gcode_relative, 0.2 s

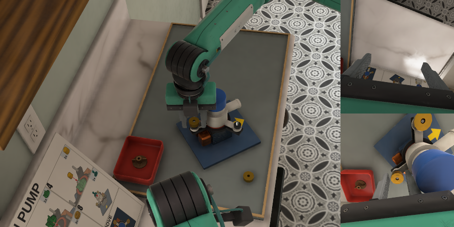R 601 -186 108, -1 0 -100, -100 -5 0, 35. L 574 184 210, 0 0 -100, 0 100 0, 110. Base. Camera 495 464 980, 15 -61 -78, -99 -11 -10

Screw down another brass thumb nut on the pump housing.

T1 G91 G1 X0.0 Y0.0 Z0.0 A0.0 B0.0 C0.0 S39.7
